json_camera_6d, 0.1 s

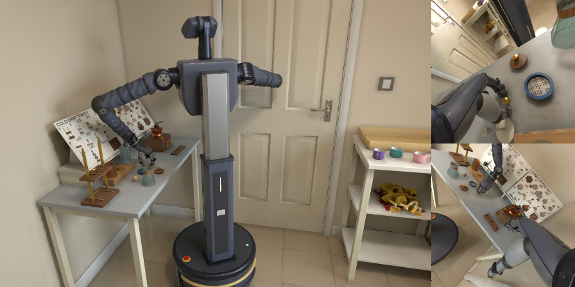R -28 -230 1953, 3 93 36, -99 6 -10, 96, tips 15 -12 123, 21 106 124, 4 106 125, -13 107 122, -28 104 102. L -421 128 1810, 2 93 36, -100 3 -1, 31, tips 15 -24 124, 23 -70 125, 6 -70 125, -10 -40 66, -21 -39 60. Base. Camera 1541, -3 -93 -36
{"right": {"position": [-0.028, -0.230, 1.953], "rotation": [0.114, 0.358, -0.927, -0.993, 0.065, -0.097], "gripper": 0.096, "thumb": [0.015, -0.012, 0.123], "index": [0.021, 0.106, 0.124], "middle": [0.004, 0.106, 0.125], "ring": [-0.013, 0.107, 0.122], "little": [-0.028, 0.104, 0.102]}, "left": {"position": [-0.421, 0.128, 1.810], "rotation": [0.022, 0.363, -0.932, -1.000, 0.026, -0.013], "gripper": 0.031, "thumb": [0.015, -0.024, 0.124], "index": [0.023, -0.070, 0.125], "middle": [0.006, -0.070, 0.125], "ring": [-0.010, -0.040, 0.066], "little": [-0.021, -0.039, 0.060]}, "base": [0.000, 0.000, 0.000]}

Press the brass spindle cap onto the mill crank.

{"right": {"position": [-0.028, -0.230, 1.953], "rotation": [0.114, 0.358, -0.927, -0.993, 0.065, -0.097], "gripper": 0.096, "thumb": [0.015, -0.012, 0.123], "index": [0.021, 0.106, 0.124], "middle": [0.004, 0.106, 0.125], "ring": [-0.013, 0.107, 0.122], "little": [-0.028, 0.104, 0.102]}, "left": {"position": [-0.421, 0.128, 1.811], "rotation": [0.022, 0.364, -0.931, -1.000, 0.025, -0.014], "gripper": 0.026, "thumb": [0.015, -0.029, 0.124], "index": [0.023, -0.066, 0.125], "middle": [0.006, -0.066, 0.125], "ring": [-0.010, -0.040, 0.066], "little": [-0.021, -0.039, 0.059]}, "base": [0.000, 0.000, 0.000]}
